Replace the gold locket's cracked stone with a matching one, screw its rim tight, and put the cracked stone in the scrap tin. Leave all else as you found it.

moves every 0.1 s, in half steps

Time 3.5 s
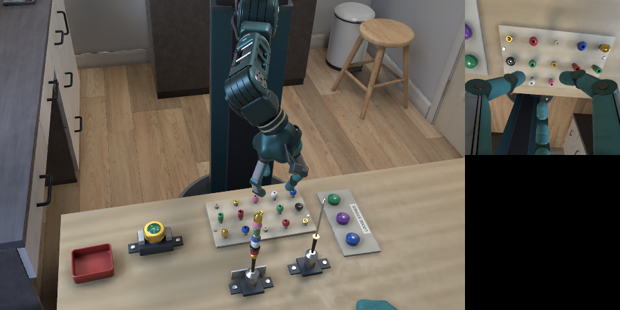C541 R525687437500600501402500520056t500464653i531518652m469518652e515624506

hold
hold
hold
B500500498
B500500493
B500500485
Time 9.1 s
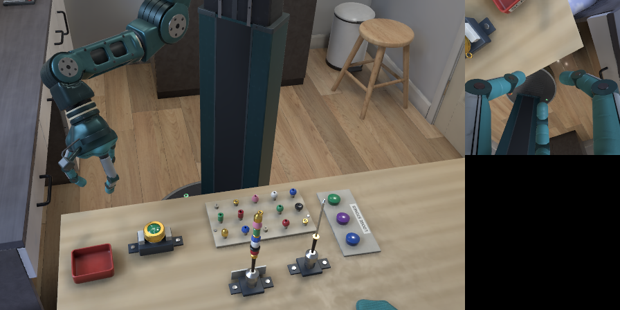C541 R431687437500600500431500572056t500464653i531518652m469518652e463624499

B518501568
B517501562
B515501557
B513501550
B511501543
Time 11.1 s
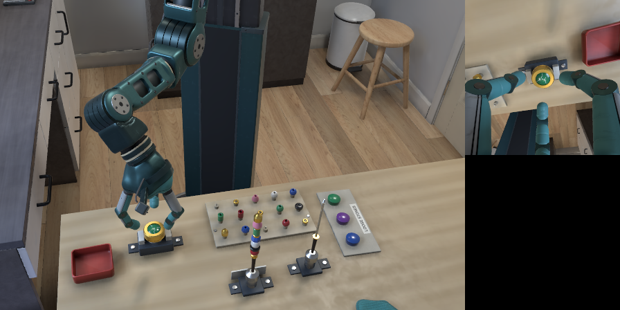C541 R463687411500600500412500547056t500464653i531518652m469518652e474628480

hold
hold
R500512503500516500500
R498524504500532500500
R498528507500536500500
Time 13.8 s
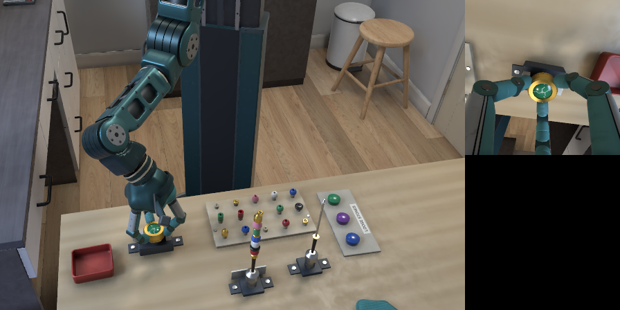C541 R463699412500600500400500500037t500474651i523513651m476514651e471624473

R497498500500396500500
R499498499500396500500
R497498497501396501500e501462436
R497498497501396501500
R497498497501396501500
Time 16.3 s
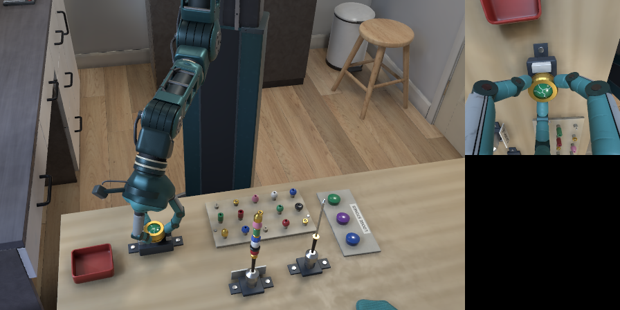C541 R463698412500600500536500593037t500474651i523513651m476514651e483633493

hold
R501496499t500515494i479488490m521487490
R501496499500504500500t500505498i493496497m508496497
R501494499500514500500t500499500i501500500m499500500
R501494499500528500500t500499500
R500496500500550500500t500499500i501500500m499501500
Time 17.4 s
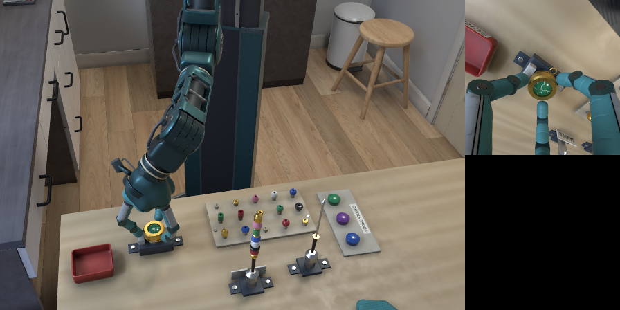C541 R463698412501600500597499525048t500468652i528516652m472516652e484630482

R501500499501606501500t500498500
R500500500501606501500t500498501i502501501
R500500500501608499500t500498501
R499500499501608499500m499501500
R499498499500608500500
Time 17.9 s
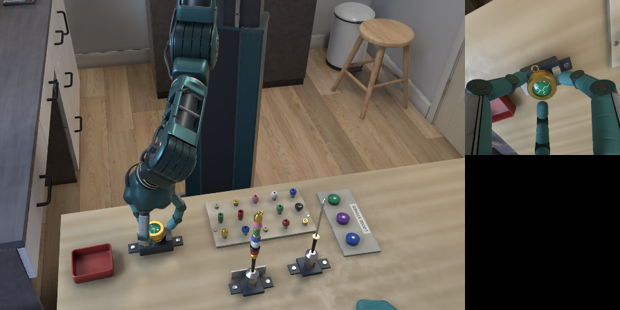C541 R463698412500600500572500430052t500466653i530517653m471517652e482620462

R499498501500606500500
R499500501501606499500
R499500499501608499500
R499498499500606500500
R499498501500606500500
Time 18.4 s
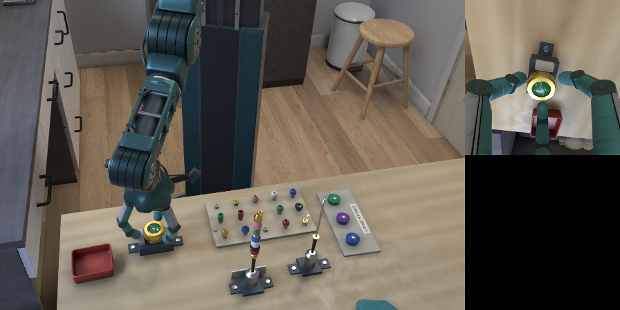C541 R463698412500600500478500402053t500465653i530517653m470517652e473612453

R499500501500606500500
R500500500500606500500
R500500500499608499500
R499500501499608499500
R500500503500606500500
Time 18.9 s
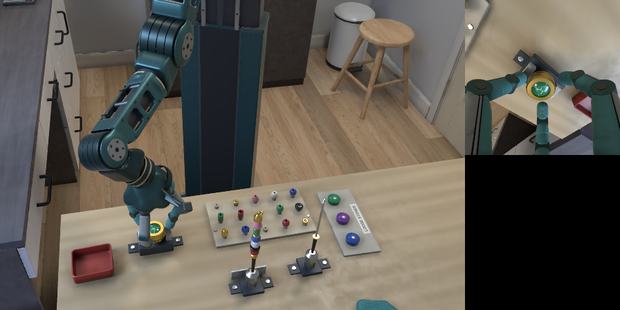C541 R462698412500600500405500468053t500465653i530517653m470517652e469620465

R501500501500604500500t500502500i498499500m502499501
R501500501500596500500t500503499i496498499m503498500
R500500503500584500500t500509497i489494496m510494497
R501504501499566499500t500501500i499500500m501500500
R500506500499544499500t500498501
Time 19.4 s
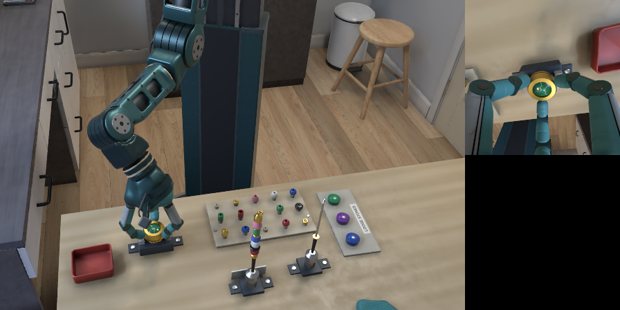C541 R463698412500600500413500549041t500471651i524514651m474515651e473628480

R500504500500522500500t500496502i505503502m497502501
Ri502501501
Rt500499500
hold
Rt500504500i497498500m502499500
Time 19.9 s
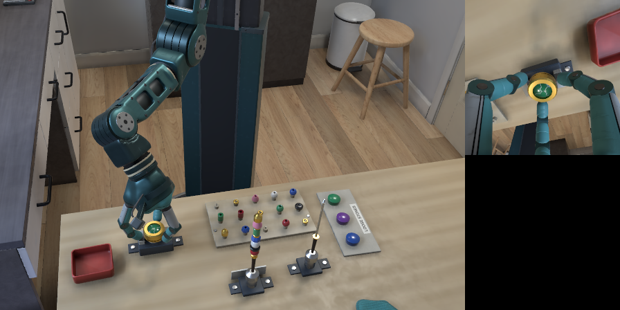C541 R463698412500600500418500558049t500467653i528516653m471516652e474629482

Rt500505500i495497500m504498500
R500500500500498500500t500505500i495497500m504498500
R500500500500490500500t500505500i495497500m504498500
R500500500500478500500t500502499i498499499m501499499
R500500500500458500500t500507497i491495496m508495497
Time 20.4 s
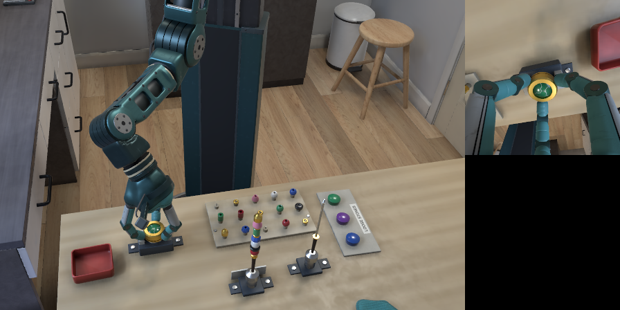C541 R463698412500600500412500547041t500472653i524514653m474515652e473628480

R500502500500438500500t500512495i485491493m515492494
R499500499500416500500t500515494i481489491m518490492
R499500499500400500500
R499500499500394500500
R499500499500392500500i483490492
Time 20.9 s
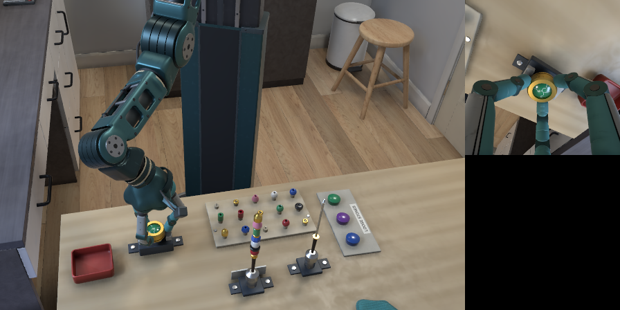C541 R463698412500600499407500463038t500473652i523513652m476514652e469620466

R499500499501390501500
R499498499501390501500
R499498499500392500500
R499500499499392501500
R499500499499392501500
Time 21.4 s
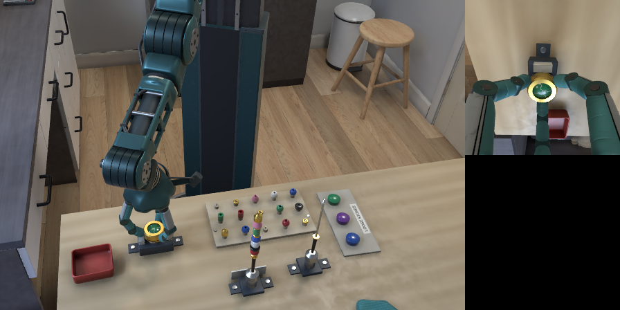C541 R463698412501600500475500403038t500473652i523513652m476514652e472612453

R497500497500390503500
R497500497500390503500
R499500499499392501500
R500500497499392501500
R500500497499392501500
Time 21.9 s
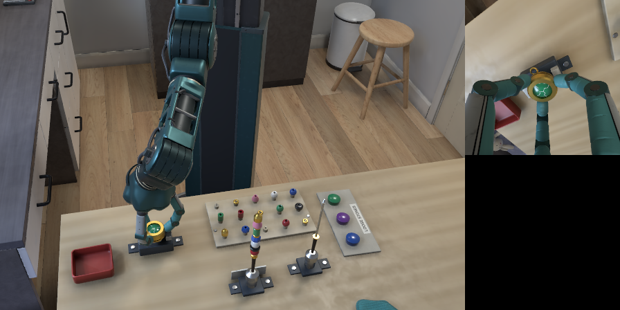C541 R463698412500600500577500437038t500473652i523513652m476514652e481620462

R500500497500392500500
R500500497500390500500
R500500497497392500500
R500500497497392500500
R500500497499392499500i482489491m515490493
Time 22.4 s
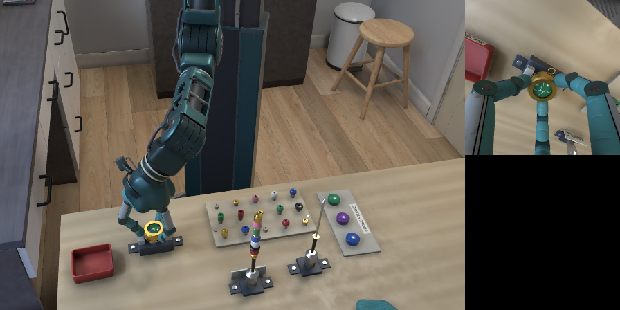C541 R463698412500600501594499534038t500473652i523514652m476514652e484630481

R501500499500392500500
R501500499497402500500
R500500497497414500500
R500500497499434501500
R499500499499456501500
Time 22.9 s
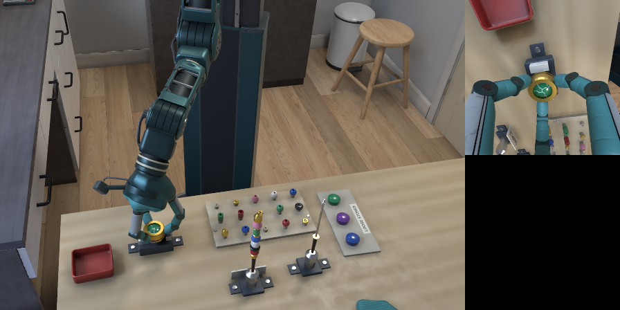C541 R463698412500600500546500589038t500473652i524514652m476514652e483633492

R500498497499478499500
R500498497500492500500
hold
hold
R500500500
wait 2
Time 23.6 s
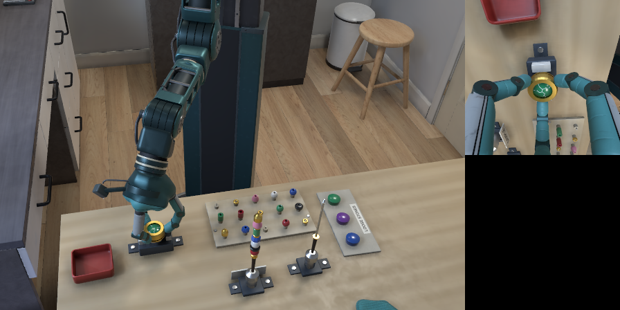C541 R463698412499600500536501593038t500473652i523514652m476514652e483633493

hold
R500500500500500500500i482488491
Ri482488491
Ri482488491
Ri482488491
Rt500510496i487492494m511493495
R501498499500502500500t500503499i496497499m503498499
R500498497501506499500t500499500i501500500m499500500
R500496497501516499500t500499500i501501500
R501498499500530500500t500498500i501501500m499501500
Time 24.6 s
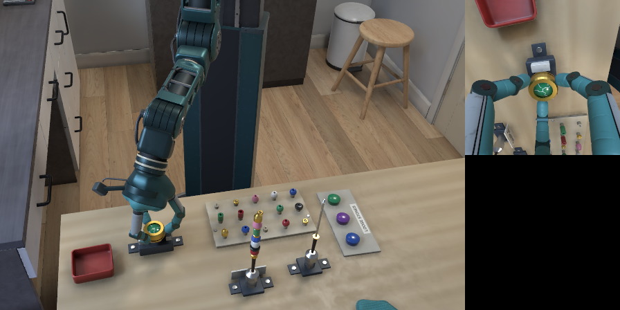C541 R463698412500600500542500591042t500472652i525515653m474515652e483633492

R500500500500550500500t500497500i501501500m499501500
R500500503500572500500t500495500i504503499m496502500
R500500500500590500500
R501500499500602500500t500497500
R500500497500606500500
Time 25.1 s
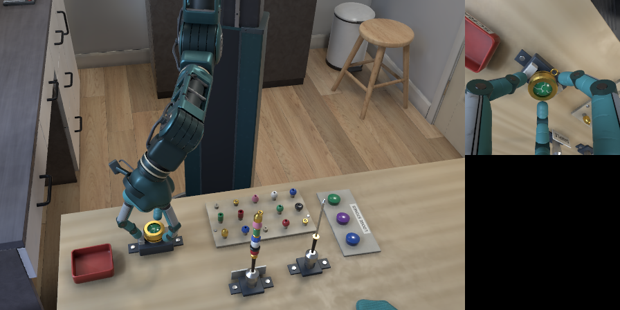C541 R463698412500600500595500532052t500466652i530517652m470517652e484631485

R500500497500606500500
R501500499501608499500
R500500500501608499500
R499500501503606500500
R500498500503606500500
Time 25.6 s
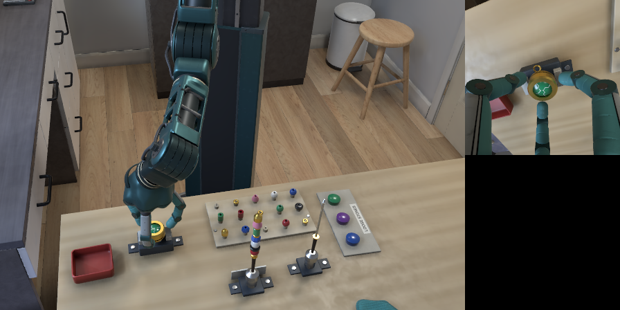C541 R463698412500600500577500436053t500465652i530518652m470517652e483622466

R499498499500606500500
R499500499500606500500
R500500500500606500500
R497498500500608500500
R497498500500606500500
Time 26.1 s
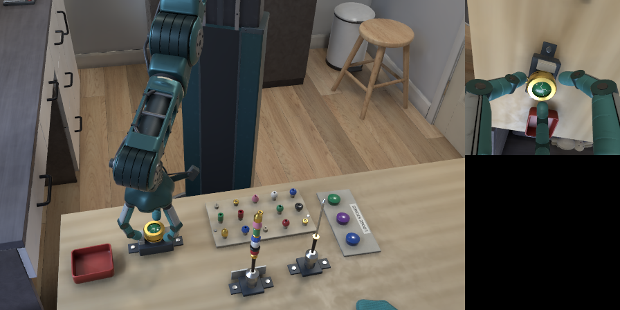C541 R463698412499600500486500401053t500465652i530518652m470517652e475612453

R499500501499606499500
R500500500499606499500
R500500500501606499500
R500500500500606500500
R500500503499608499500
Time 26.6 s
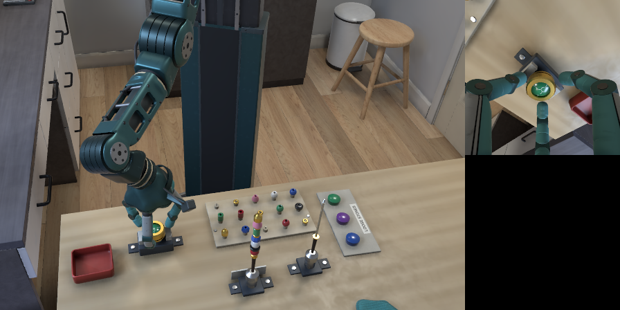C541 R463698412499600500413499450053t500465652i530518652m470517652e469618461

R500500503499608499500
R500500503500604500500t500502500i498499500m501499500
R501500501500594500500t500503499i497498499m504498499
R501500501499582499500t500508498i491495497m510494497
R500504500499562499500t500501500i498499500m502499500
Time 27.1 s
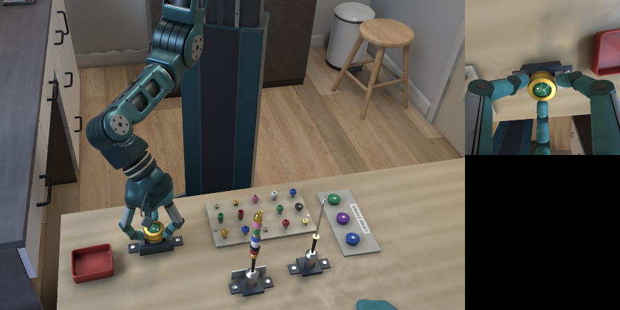C541 R463697412500600500408500540044t500469651i527515651m474515651e473627478

R500504500500542500500t500505499i494497499m506497498
R500502500500520500500t500496501i504502502m496502501
Rm496502501
Rm495503502
Rm498501501
Rt500503500i497498500m503498500
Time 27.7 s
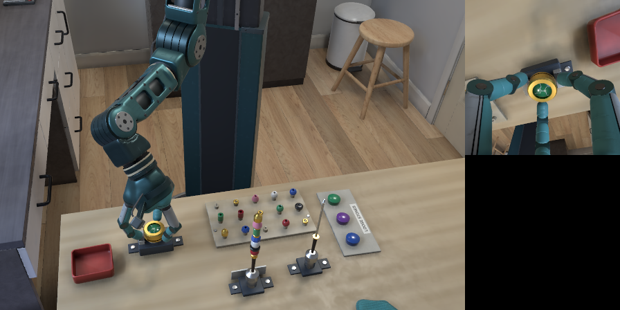C541 R463698412500600500418500557050t500467652i528516652m471517653e474629482

R500502500t500504500i496498500m505497499
R500502500501498501500t500504500i496498500m505497500
R500500500500488500500t500504500i496498500m504497500
R500500500500476500500t500504500i496498500m499500500
R499500499500458500500t500503499i495497498m505497498
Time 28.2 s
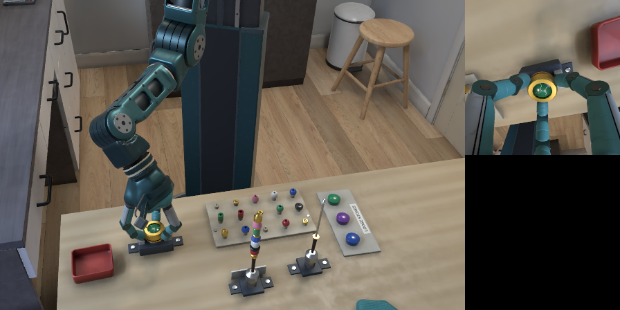C541 R463698412500600500413500549041t500471653i524514653m474515653e473628480

R500500500500436500500t500508497i489494495m513493495
R500500500500414500500t500509496i488493494m515492494
R500500500500398500500t500510496i488493494
R500498500500392500500t500511496i486492494m515491493
R500498500500392500500t500512495i485491493m517490492
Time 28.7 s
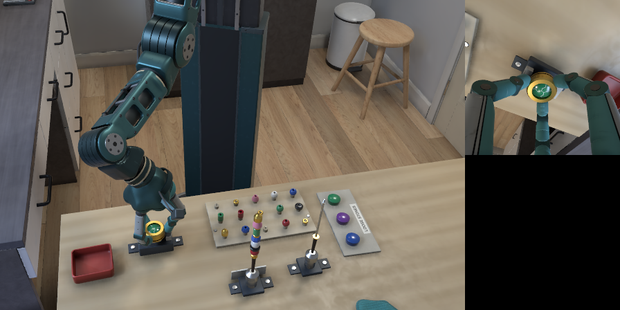C541 R463698412500600500402500479038t500472652i523513652m476514652e469620465

R499498499500392500500t500513495i484491493
R499498499500392500500m517490492
R499498499500392500500
R499498499500392500500
R499498499499392501500
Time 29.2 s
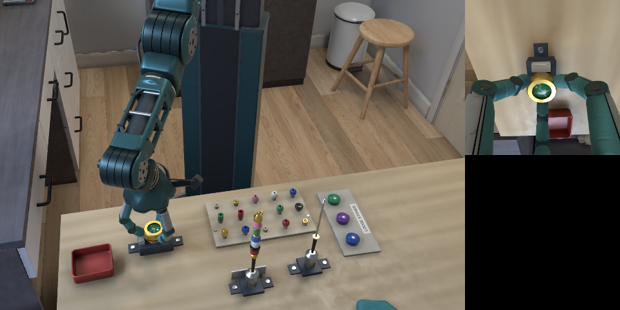C541 R463698412501600500468500405038t500472652i523513652m476514652e472611452

R497498500499392501500
R499498499499392501500
R499498499500392503500
R499498499499392501500
R499498499499392501500
